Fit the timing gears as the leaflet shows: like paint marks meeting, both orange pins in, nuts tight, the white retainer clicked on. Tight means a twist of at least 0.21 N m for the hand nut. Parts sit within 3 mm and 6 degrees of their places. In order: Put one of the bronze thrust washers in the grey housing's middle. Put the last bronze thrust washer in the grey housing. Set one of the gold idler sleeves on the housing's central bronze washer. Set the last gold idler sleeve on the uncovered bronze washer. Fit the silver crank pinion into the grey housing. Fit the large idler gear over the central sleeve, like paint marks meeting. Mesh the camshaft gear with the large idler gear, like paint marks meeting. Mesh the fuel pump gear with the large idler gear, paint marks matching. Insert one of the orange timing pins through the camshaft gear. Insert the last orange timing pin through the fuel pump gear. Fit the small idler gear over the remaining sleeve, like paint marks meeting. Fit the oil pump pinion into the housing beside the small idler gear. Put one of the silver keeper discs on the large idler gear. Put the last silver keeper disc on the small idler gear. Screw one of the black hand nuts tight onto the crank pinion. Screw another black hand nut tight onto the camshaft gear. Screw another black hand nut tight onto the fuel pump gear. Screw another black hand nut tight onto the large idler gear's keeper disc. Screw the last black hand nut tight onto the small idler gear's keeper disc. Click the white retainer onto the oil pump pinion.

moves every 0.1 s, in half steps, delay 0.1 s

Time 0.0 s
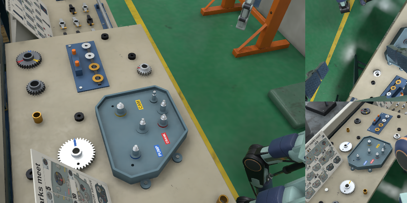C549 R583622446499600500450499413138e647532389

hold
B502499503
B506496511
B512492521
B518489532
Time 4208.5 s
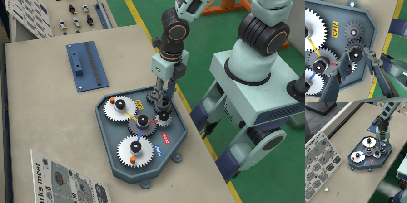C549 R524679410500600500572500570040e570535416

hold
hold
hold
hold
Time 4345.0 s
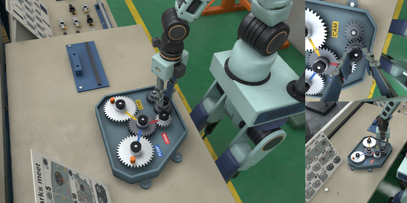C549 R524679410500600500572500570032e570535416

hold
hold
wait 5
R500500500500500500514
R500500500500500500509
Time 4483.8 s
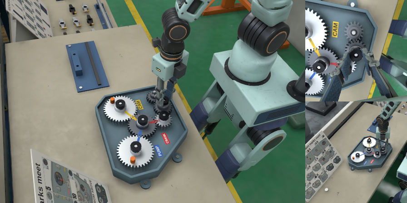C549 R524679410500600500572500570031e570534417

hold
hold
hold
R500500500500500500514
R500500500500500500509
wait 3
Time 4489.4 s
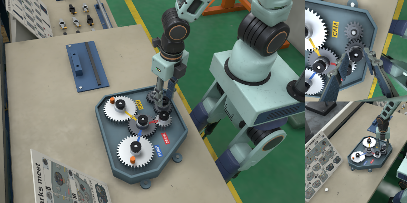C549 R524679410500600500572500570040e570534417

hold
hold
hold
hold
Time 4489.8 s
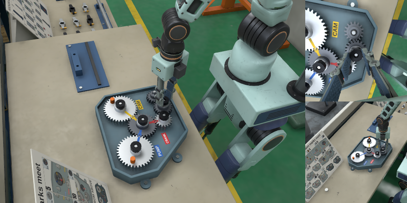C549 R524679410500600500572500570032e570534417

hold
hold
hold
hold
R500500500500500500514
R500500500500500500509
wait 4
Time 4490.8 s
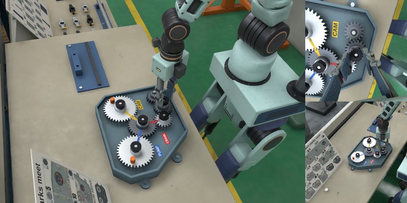C549 R524679410500600500572500570039e570534417

hold
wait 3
R500500500500500500478
hold
hold
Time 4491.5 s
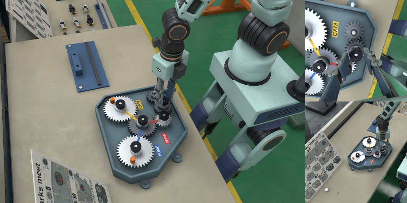C549 R524679410500600500572500570034e570534417

hold
hold
hold
hold
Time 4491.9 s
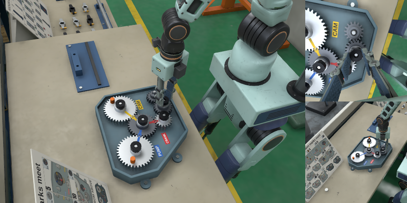C549 R524679410500600500572500570031e570534417

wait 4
R500500500500500500514
R500500500500500500509
hold
hold
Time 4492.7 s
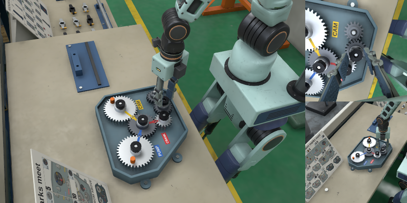C549 R524679410500600500572500570040e570534417

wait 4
R500500500500500500478
hold
hold
hold
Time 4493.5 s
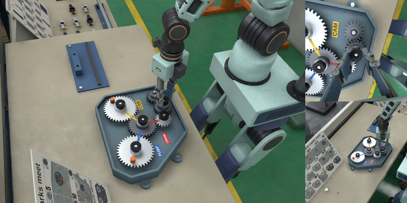C549 R524679410500600500572500570032e570534417

hold
hold
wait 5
R500500500500500500515
R500500500500500500509
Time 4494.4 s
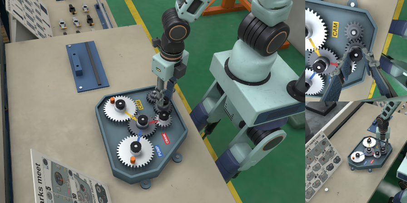C549 R524679410500600500572500570031e570534417

hold
hold
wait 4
R500500500500500500478
hold
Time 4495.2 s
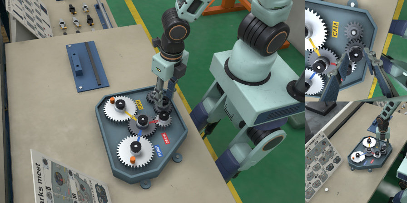C549 R524679410500600500572500570041e570534417

hold
hold
hold
hold
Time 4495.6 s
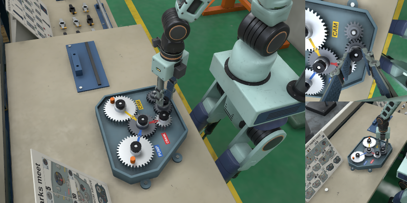C549 R524679410500600500572500570032e570534417

hold
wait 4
R500500500500500500514
R500500500500500500509
hold
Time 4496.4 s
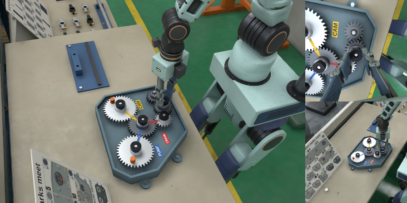C549 R524679410500600500572500570033e570534417

hold
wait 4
R500500500500500500478
hold
hold
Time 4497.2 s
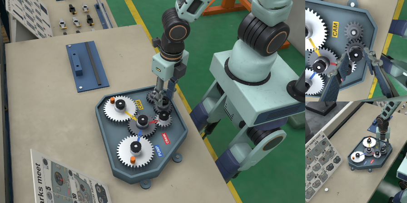C549 R524679410500600500572500570039e570534417

hold
hold
hold
hold
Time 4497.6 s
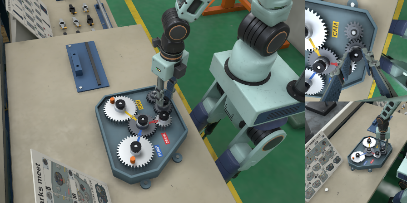C549 R524679410500600500572500570031e570534417

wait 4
R500500500500500500514
R500500500500500500509
hold
hold
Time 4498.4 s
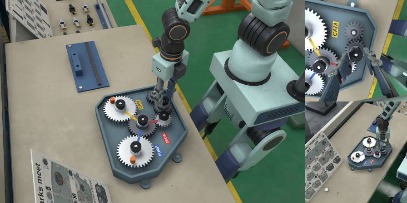C549 R524679410500600500572500570041e570534417

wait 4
R500500500500500500478
hold
hold
hold
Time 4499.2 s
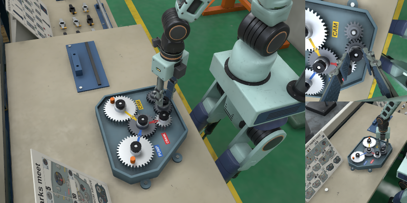C549 R524679410500600500572500570033e570534417

hold
hold
hold
hold
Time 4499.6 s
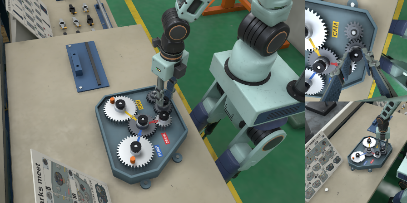C549 R524679410500600500572500570031e570534417

hold
hold
hold
R500500500500500500515
R500500500500500500509
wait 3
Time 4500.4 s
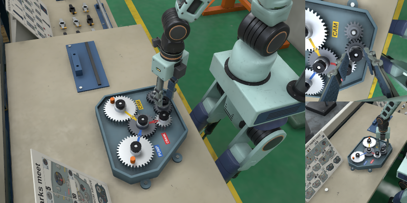C549 R524679410500600500572500570041e570534417

hold
hold
hold
R500500500500500500478
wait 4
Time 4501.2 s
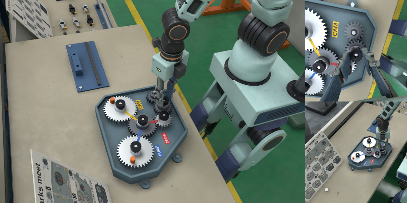C549 R524679410500600500572500570032e570534417

hold
hold
hold
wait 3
R500500500500500500515
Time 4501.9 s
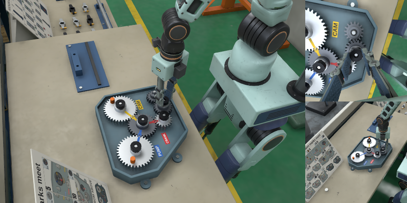C549 R524679410500600500572500570031e570534417

R500500500500500500509
hold
hold
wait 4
R500500500500500500478
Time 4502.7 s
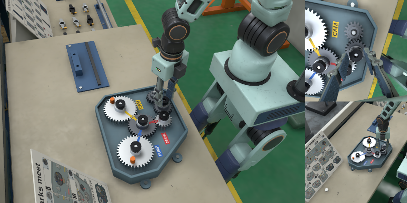C549 R524679410500600500572500570041e570534417

hold
hold
hold
hold
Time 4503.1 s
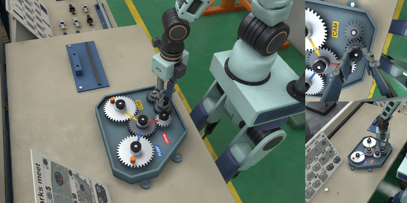C549 R524679410500600500572500570032e570534417

hold
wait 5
R500500500500500500514
R500500500500500500509
hold
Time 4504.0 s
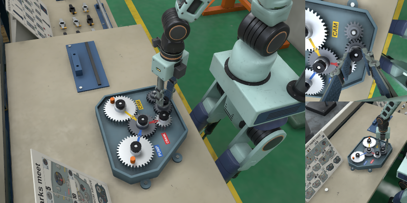C549 R524679410500600500572500570032e570534417

hold
hold
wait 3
R500500500500500500478
hold
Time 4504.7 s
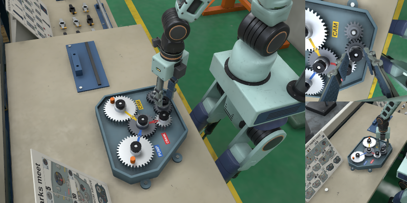C549 R524679410500600500572500570040e570534417

hold
hold
hold
hold
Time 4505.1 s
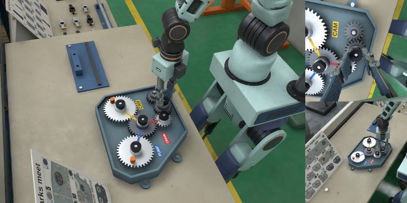C549 R524679410500600500572500570032e570534417

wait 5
R500500500500500500514
R500500500500500500509
hold
hold
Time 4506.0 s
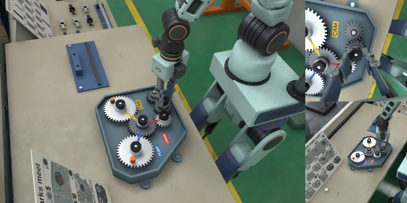C549 R524679410500600500572500570037e570534417

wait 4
R500500500500500500478
hold
hold
hold
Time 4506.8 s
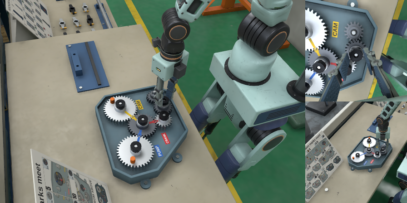C549 R524679410500600500572500570034e570534417

hold
hold
hold
hold
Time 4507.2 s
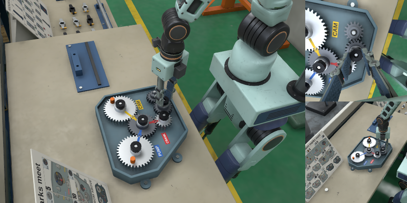C549 R524679410500600500572500570031e570534417

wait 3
R500500500500500500514
R500500500500500500509
hold
hold
